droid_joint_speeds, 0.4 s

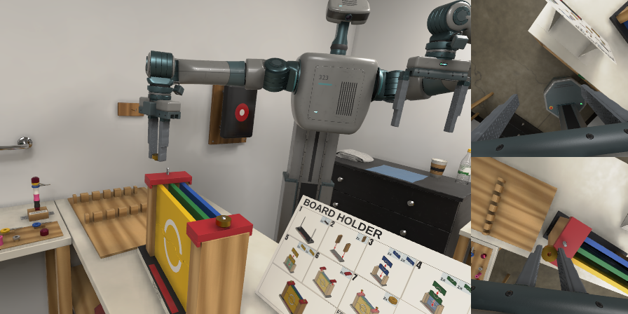R joints 53 84 -53 105 86 -92 -127, 472 -581 323, 0 0 -100, 54 84 0, 31. L joints 104 35 -83 116 -73 99 -97, 504 134 496, 0 0 -100, 0 -100 0, 128. Torso joints 887. Base. Camera 1304 -317 551, -97 -4 -24, -6 99 10

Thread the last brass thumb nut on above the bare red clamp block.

[0.00, -0.08, 0.01, 0.09, -0.04, -0.03, -0.57, 0.84, 0.00, 0.00, 0.00, 0.00, 0.00, 0.00, 0.00, 0.00, 0.000, 0.000, 0.000, 0.000]
